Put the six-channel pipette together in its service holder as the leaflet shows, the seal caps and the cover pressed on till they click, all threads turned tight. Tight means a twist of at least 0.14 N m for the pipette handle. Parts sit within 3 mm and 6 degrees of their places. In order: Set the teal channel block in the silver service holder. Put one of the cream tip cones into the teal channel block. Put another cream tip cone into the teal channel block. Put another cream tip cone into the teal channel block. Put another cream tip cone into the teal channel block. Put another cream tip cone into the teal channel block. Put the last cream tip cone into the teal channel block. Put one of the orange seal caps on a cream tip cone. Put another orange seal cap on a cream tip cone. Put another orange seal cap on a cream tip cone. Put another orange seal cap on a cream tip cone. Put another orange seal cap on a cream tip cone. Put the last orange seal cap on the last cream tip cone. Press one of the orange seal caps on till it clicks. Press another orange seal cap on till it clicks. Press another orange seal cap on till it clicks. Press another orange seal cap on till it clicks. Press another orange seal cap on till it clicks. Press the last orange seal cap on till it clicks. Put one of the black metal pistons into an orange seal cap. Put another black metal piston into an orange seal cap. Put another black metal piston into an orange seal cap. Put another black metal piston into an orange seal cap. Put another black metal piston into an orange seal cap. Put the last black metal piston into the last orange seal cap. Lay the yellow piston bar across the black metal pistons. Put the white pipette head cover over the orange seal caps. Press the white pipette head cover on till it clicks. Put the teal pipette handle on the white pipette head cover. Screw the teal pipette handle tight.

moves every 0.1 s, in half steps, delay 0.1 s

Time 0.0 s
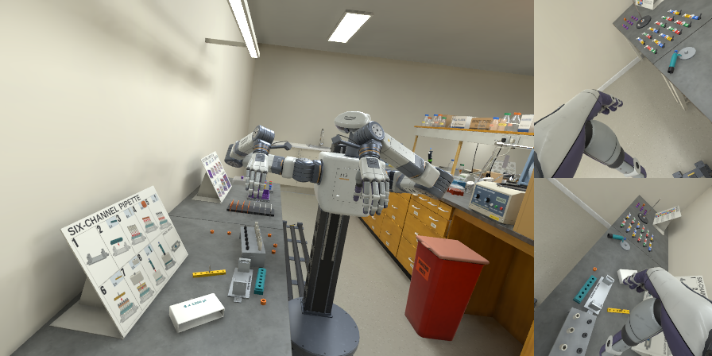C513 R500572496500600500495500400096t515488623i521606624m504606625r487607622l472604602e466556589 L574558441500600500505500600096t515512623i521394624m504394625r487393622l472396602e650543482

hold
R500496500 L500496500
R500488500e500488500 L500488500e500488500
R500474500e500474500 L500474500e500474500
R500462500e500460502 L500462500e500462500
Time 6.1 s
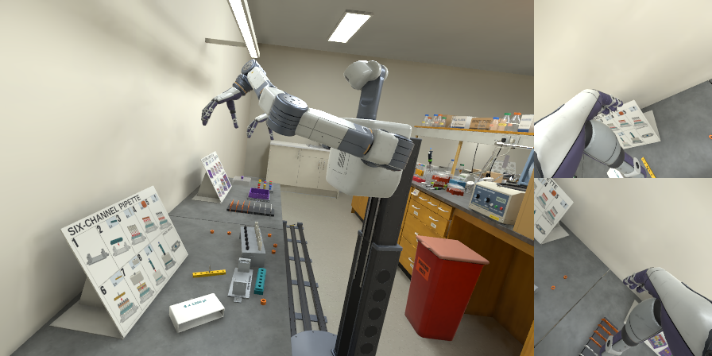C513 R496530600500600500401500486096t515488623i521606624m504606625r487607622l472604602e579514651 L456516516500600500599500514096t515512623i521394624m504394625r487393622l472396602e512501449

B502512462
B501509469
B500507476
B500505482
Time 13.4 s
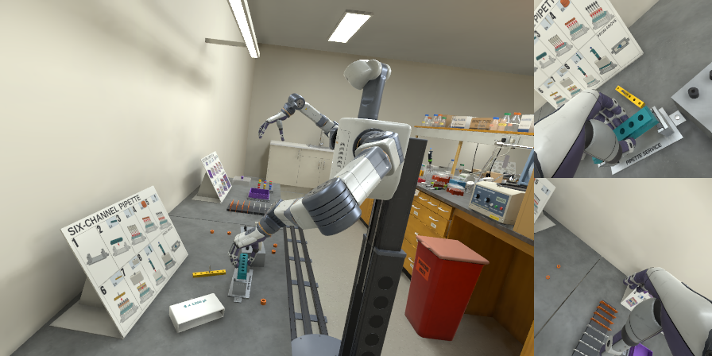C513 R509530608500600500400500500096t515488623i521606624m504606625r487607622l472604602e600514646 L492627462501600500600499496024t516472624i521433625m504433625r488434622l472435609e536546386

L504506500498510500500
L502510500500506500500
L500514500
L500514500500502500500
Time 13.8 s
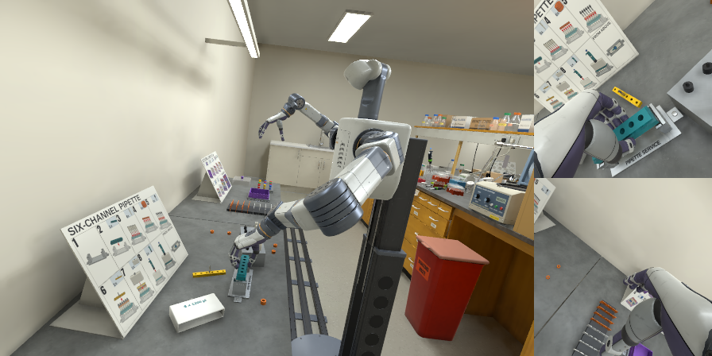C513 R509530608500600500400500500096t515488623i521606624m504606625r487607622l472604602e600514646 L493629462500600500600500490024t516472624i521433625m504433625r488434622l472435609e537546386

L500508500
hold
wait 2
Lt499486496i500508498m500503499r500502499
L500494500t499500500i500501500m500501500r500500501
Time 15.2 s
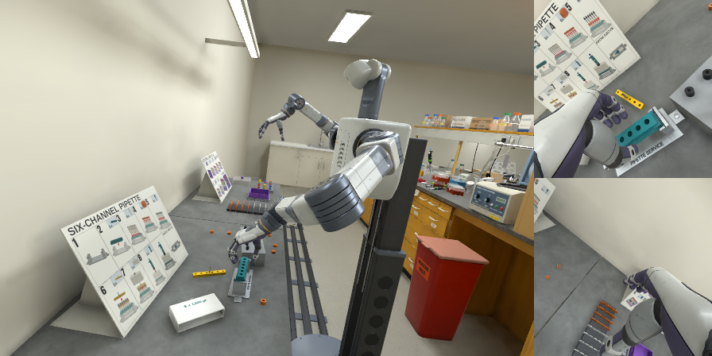C513 R509530608500600500400500500096t515488623i521606624m504606625r487607622l472604602e600514646 L493624462500600500599500490043t515482625i521424625m504425625r487424621l472422610e537543385

hold
Lt500501500i500499500m500501500
Lt500507501i499491501m500509497r500506498l501501500
Lt500518501i497480501m501525479r501521488l503516496
Lt500525499i495475499m502530459r502532468l506534481
Lt500522497i495480497m501519460r502527454l506536460
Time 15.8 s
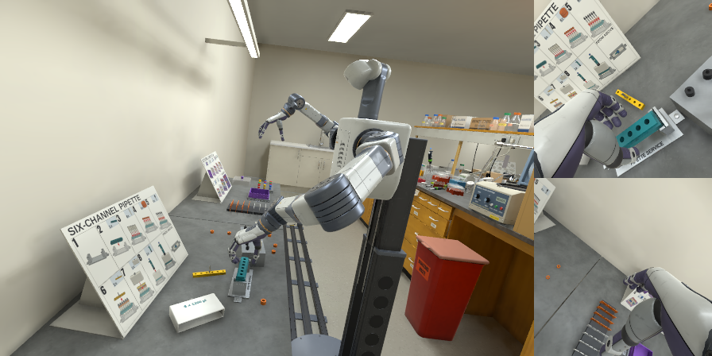C513 R509530608500600500400500500096t515488623i521606624m504606625r487607622l472604602e600514646 L493624462500600500599500490053t515494626i519409627m505445610r488441613l474434607e537543385

Li497490497m501506477r502511463l503519458
Lm501502492r501502480l501504476
Lm500500495l500500492
Lt500501500m500499496r500500498l501500498
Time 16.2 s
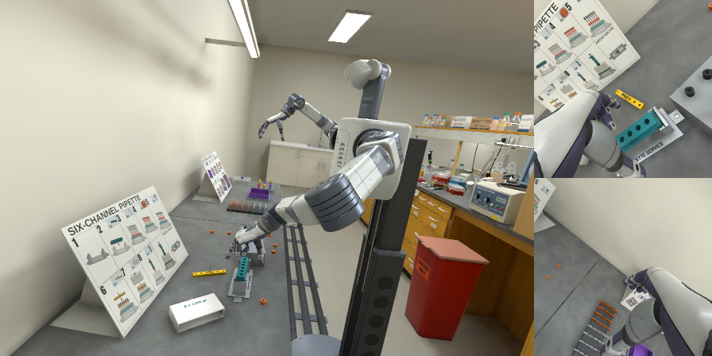C513 R509530608500600500400500500096t515488623i521606624m504606625r487607622l472604602e600514646 L493624462500600500599500490071t515511623i515394624m506457578r490460569l479462564e537543385

L500496502t500486502i500513502r500500498l500499496
L502486506500498500500t500482502i500517502l500499497
L507476515500496500500i500515501
L515474533500490500500t500489500i500511500
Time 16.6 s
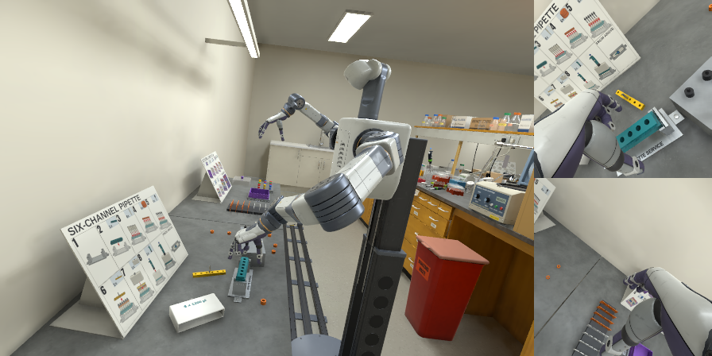C513 R509530608500600500400500500096t515488623i521606624m504606625r487607622l472604602e600514646 L493623463500600500600500490054t515500625i515406626m506456575r490460566l479461560e537543385

L520476551500484500500t500488500i500511500
L527478566500480500500t500488500i500511500e452530556
L530478574500478500500t500490500i500511500e447534568
L532478576500478500500t500491500i500512500e448538578
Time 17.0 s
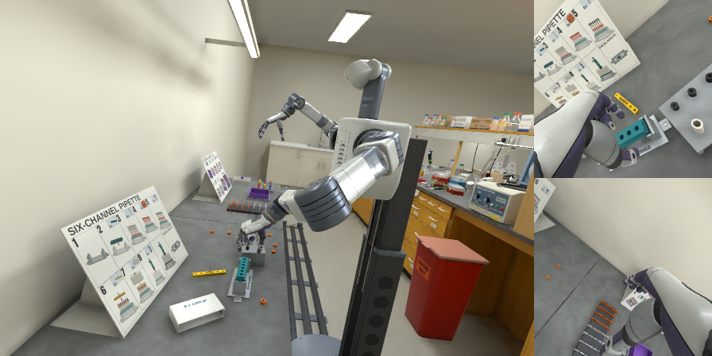C513 R509530608500600500400500500096t515488623i521606624m504606625r487607622l472604602e600514646 L497618472500600500600500500032t515485625i515421626m506456575r490460566l479461560e531547391

L532478576500478500500t500491500i500512500e453540586
L532482570500478498500t500490500i500506500e461540585
L527490562500480498500t500495500i500504500e470536579
L520506545500486500500t500499499i500503499
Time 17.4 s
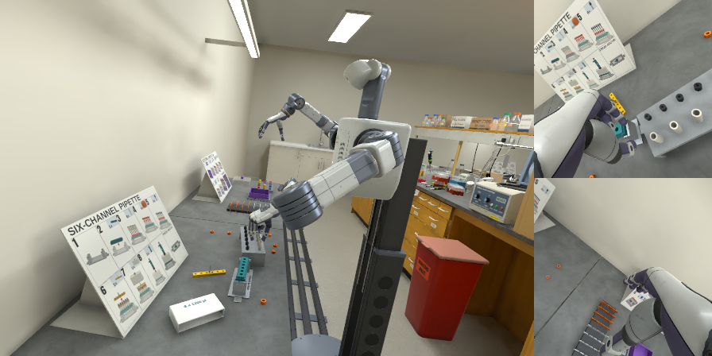C513 R509530608500600500400500500096t515488623i521606624m504606625r487607622l472604602e599514646 L503613487500600500599500515014t515474625i515434626m506456574r490460566l479461560e521554408

L512518527500492500500t500498500i500502500
L505524512t500498500
L502520504
L500512500
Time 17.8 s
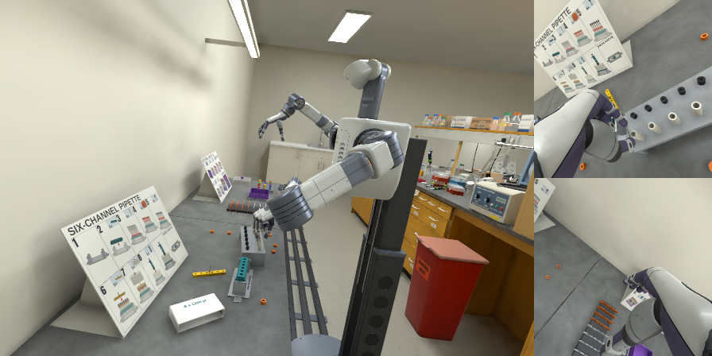C513 R509530608500600500400500500096t515488623i521606624m504606625r487607622l472604602e600514646 L506616493501600500597499523010t515471625i515436626m506456574r490460566l479461560e519560417

hold
hold
L500516500500500502500
L500528500t500494500i501507500
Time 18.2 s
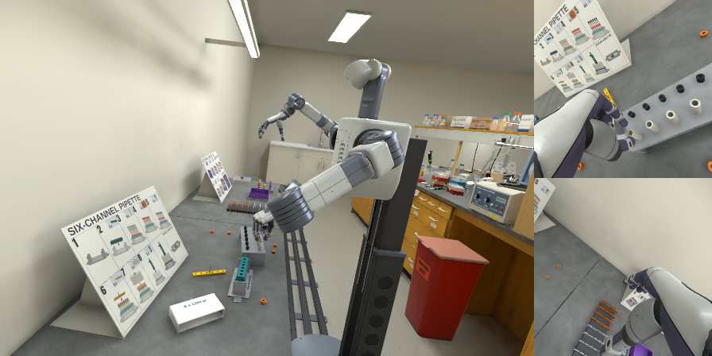C513 R509530608500600500400500500096t515488623i521606624m504606625r487607622l472604602e600514646 L506617494501600500597499522009t515470625i515436626m506456574r490460566l479461560e519560417

L500526500
L500514500t500494500i501507500
L500506500t500498499i500503499
Lt501494497i501507497m500500498r500500499l500500499
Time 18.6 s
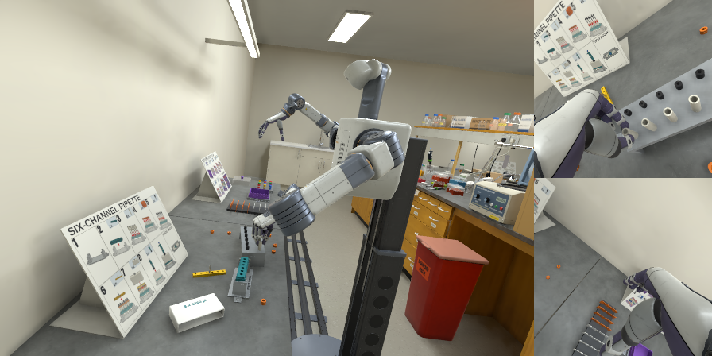C513 R509530608500600500400500500096t515488623i521606624m504606625r487607622l472604602e600514646 L506622494500600500597500522002t515466625i516442627m506456574r490460566l479461560e521562417

Lt501492497i501509496m500500497r500500497l501500497
Li501508498m500500497
Li501507498m500500497r500500497l501500497
Lm500500497r500500497
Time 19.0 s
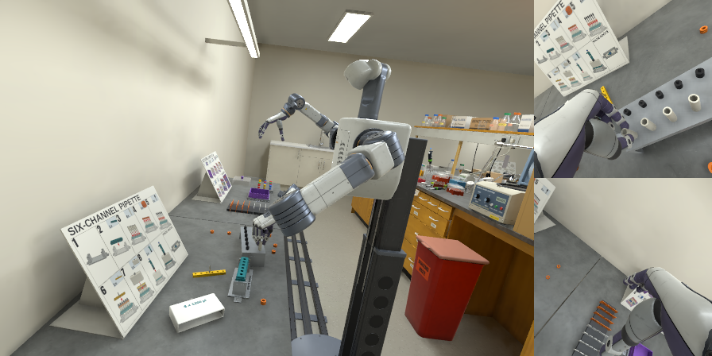C513 R509530608500600500400500500096t515488623i521606624m504606625r487607622l472604602e600514646 L506622494500600500597500522001t515466624i516443625m506456572r490460563l479461557e521563417

Lm500500497r500500497l500500498
L500488500m500500497r500500497l500500498
L500468500e488484503
L500442500m500500497r499499498l500499498e482474501
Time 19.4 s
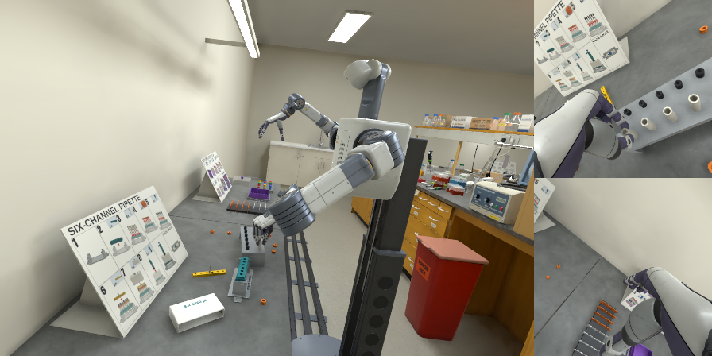C513 R509530608500600500400500500096t515488623i521606624m504606625r487607622l472604602e600514646 L506621494500600500597500522001t515466624i516443626m506456568r491460560l479461555e521562417

L500424500e482470501
L497422492e487468493
L492434477m500500499r500498499l500499499e494466476
L484454451e508462449
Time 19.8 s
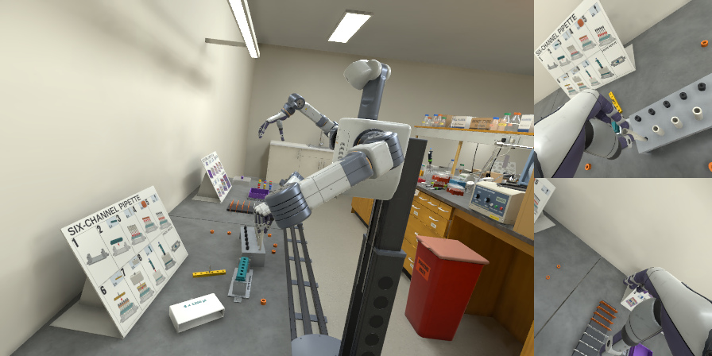C513 R509530608500600500400500500096t515488623i521606624m504606625r487607622l472604602e599514646 L506608493500600501597500522001t515466624i516443626m506456565r490460558l479460553e517557416

L476472426
L473484408
L470488402
L470490400e565452405
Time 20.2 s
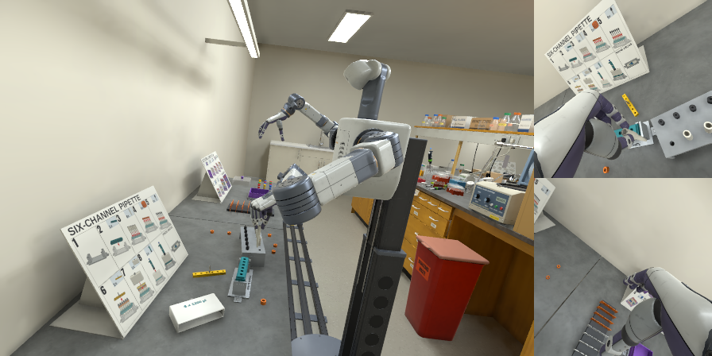C513 R509530608500600500400500500096t515488623i521606624m504606625r487607622l472604602e600514646 L502601480500600500597500522002t515466624i516443626m506456565r490458557l478459552e522549402

L470492402498498500500e567452412
L470494404e570454422
L470496404e576458428
L473506416e568468444
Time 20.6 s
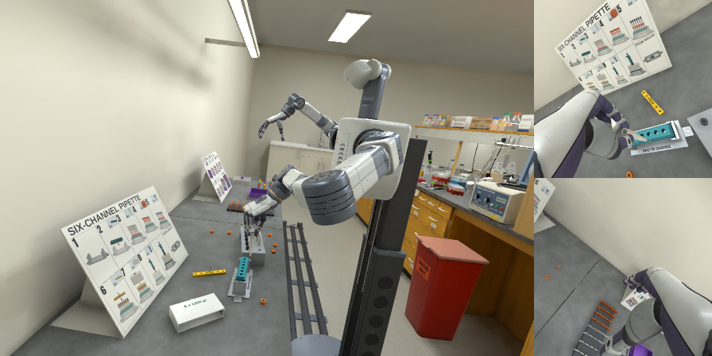C513 R509530608500600500400500500096t515488623i521606624m504606625r487607622l472604602e600514646 L496599460500600500597500523002t515466624i516443626m506456565r490458557l478459552e536540384

L481524437
L489536465
L495536484
L498526498
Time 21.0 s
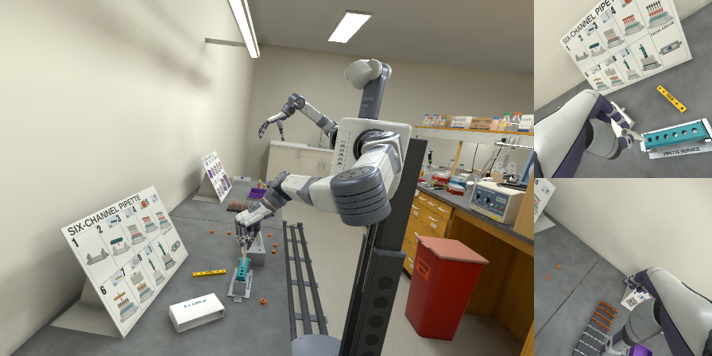C513 R509529608500600500400500500096t515488623i521606624m504606625r487607622l472604602e600514646 L492603446500600500597500523002t515466624i516443626m506456565r490458557l478459552e546536376

L500514502
hold
hold
L500508502500500502500
